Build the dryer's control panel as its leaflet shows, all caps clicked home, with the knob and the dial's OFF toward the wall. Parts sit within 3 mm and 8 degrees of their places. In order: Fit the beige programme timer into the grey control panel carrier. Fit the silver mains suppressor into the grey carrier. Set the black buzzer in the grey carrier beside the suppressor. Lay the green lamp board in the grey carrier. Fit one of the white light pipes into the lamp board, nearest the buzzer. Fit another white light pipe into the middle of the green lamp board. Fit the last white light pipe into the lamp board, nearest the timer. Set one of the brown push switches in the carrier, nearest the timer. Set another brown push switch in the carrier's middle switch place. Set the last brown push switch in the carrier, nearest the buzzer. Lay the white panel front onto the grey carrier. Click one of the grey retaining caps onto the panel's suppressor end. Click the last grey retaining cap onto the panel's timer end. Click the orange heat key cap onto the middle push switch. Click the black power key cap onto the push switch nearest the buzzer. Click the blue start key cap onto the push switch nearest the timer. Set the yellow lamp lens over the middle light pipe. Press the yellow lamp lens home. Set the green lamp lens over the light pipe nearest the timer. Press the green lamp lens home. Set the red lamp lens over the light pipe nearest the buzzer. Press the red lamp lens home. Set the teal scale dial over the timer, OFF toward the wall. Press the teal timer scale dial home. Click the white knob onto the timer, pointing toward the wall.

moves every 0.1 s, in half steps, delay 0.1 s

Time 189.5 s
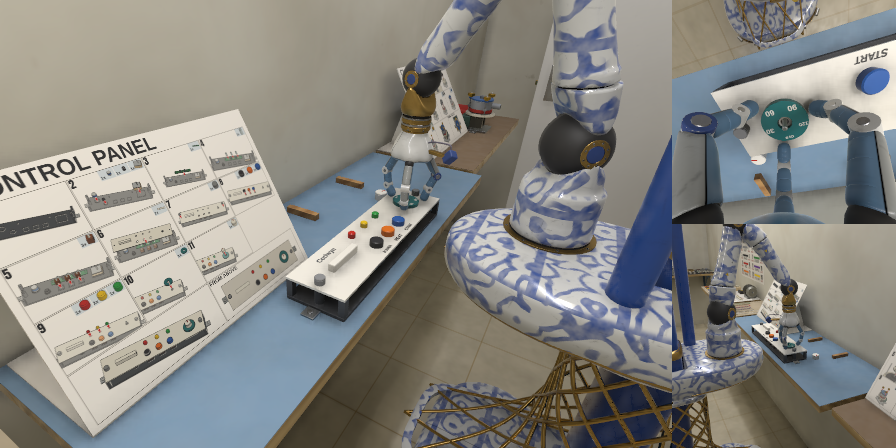C529 R542592454499600500403499476065t500459646i535520646m465520646e582467420

Ri500500501
hold
Rt500502500i498499500m502499500
Rt500508501i493496500m506496501
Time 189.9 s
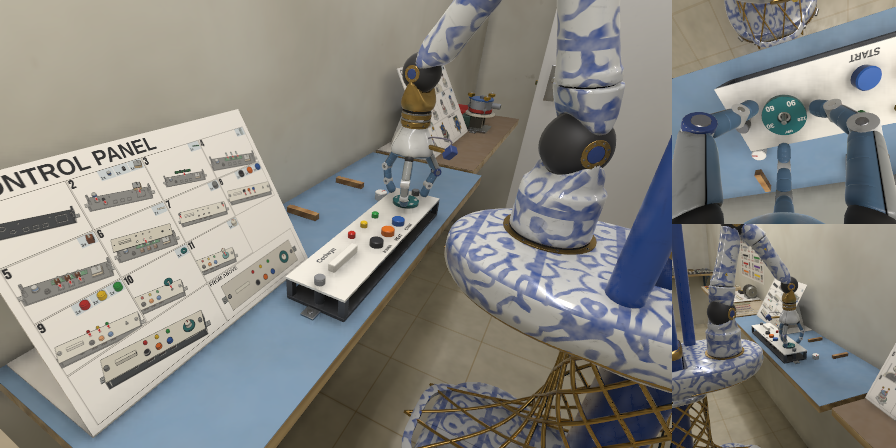C529 R542590454499600500403499476065t500459646i535520647m465520646e584467420

Rt500511501i489494500m510494501
Rt500512500i490494500m510494500
Rt500503499i497498499m503498499
Rt500507498i492496498m508496498
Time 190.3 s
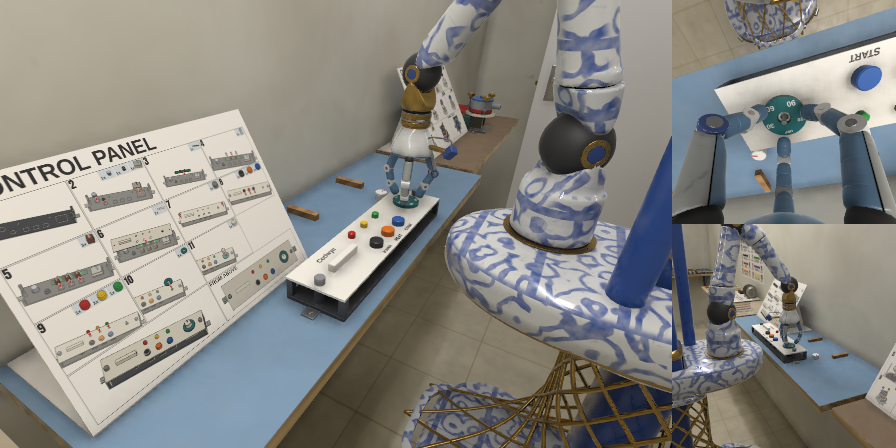C529 R542590454499600500403499476042t500471647i525514647m475515647e584467420

Rt500501500i499500500m501500500
Rt500504499i496498499m504498499
Rt500500501i500500501m500500501
Rt500501500i498499500m502499500
Rt500504499i494497498m506496498
R500506500t500500501i501500500m500500501
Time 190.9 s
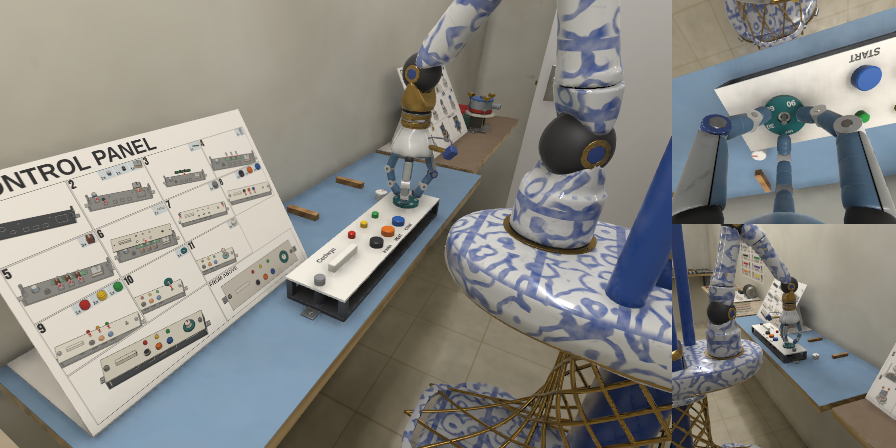C529 R542590454499600500403499476035t500475646i521513646m478513646e584467420

R500512500t500499501i502501501m498501501
R500514500
R500516500
Rt500498501i503502502m496502502
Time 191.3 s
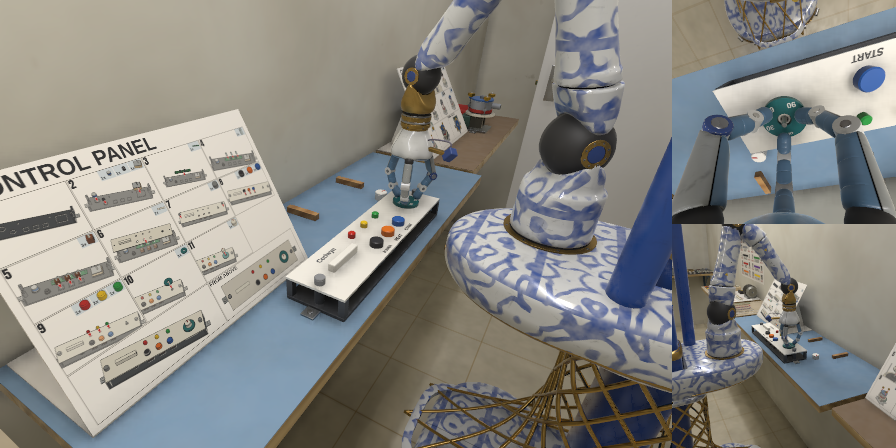C529 R542591454499600500403499476030t500476646i520512645m481511645e582467420

Rt500497501
Ri504502502m495502502
Rt500496501
R499510501t500493502i508504503m491504503
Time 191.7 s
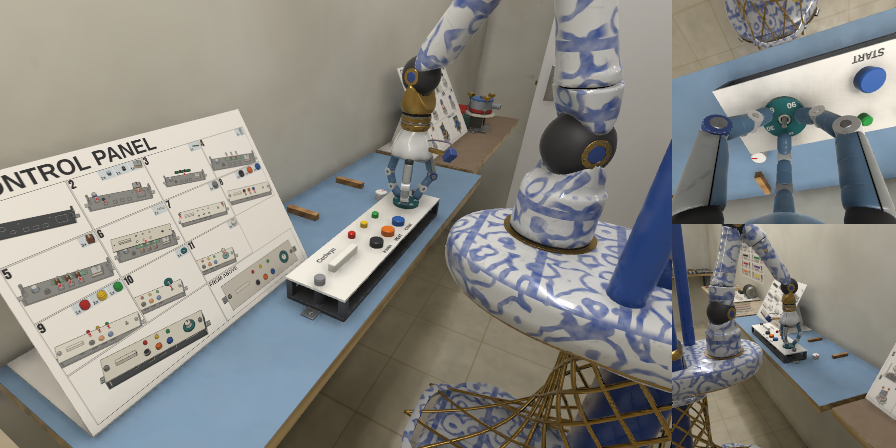C529 R542591454499600500403499476030t500476645i520512645m481512645e582467420

R494490514500502500500t500491502i510505503m489505503
R487470536500506500500t500490502i511506503m488506503
R478470570500516500500t500497500i504503500m496502500
R467486599500524500500t500502500i498499499m502499499
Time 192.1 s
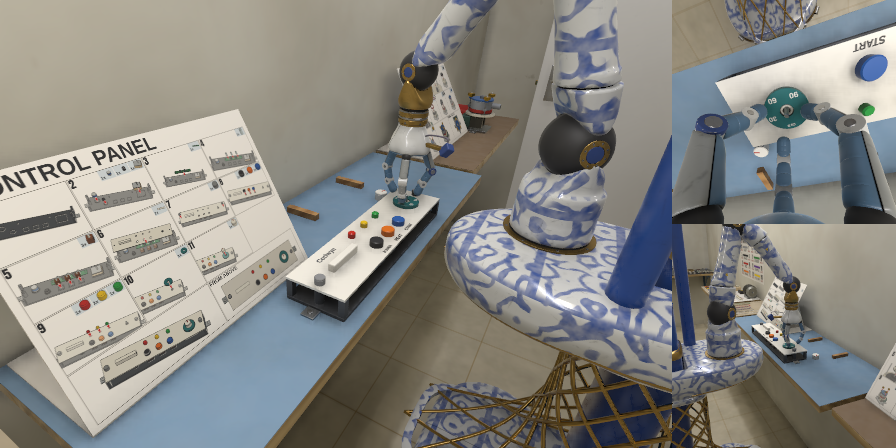C529 R541588457500600499402499478049t500468647i528516648m472516648e583467420

R462512606500526500500m504498499
R467530599501524501500m503499499
R479544566501518501500t500501499i498499499
R490550531501510501500
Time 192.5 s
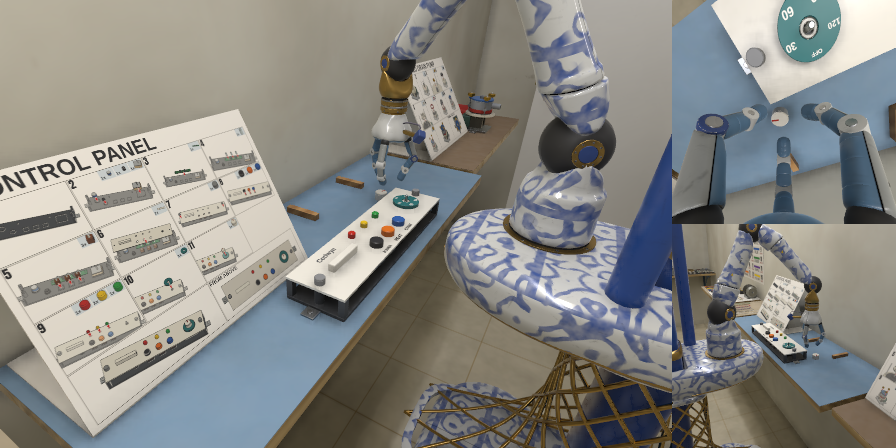C529 R532591481500600499400500498045t500470647i527515647m474515647e562476430

R498530510
R500510503
hold
hold
